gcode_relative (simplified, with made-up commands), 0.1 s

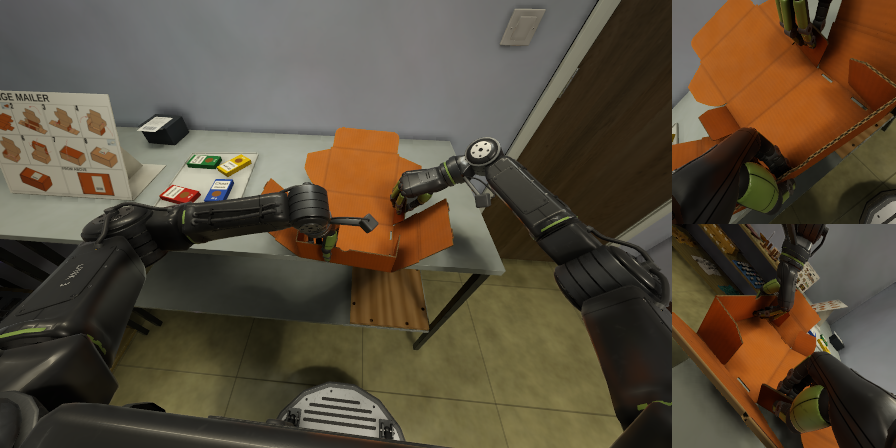R 578 -123 884, 14 21 -97, -13 97 19, 0, tips 16 40 123, 22 52 125, 4 51 125, -13 49 122, -27 49 109. L 433 60 853, -23 2 -97, -97 9 23, 0, tips 16 -37 122, 21 -51 125, 5 -52 124, -12 -51 120, -28 -50 110. Base. Head 6 49. Camera 101 7 1350, 66 7 -75, 10 -99 0

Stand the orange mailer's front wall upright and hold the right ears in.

T1 G91 G1 X-4.1 Y1.3 Z-0.2 A-1.1 B-2.6 C-1.1 S0.0
T2 G91 G1 X0.4 Y-0.1 Z0.0 A0.0 B0.9 C0.0 S0.0
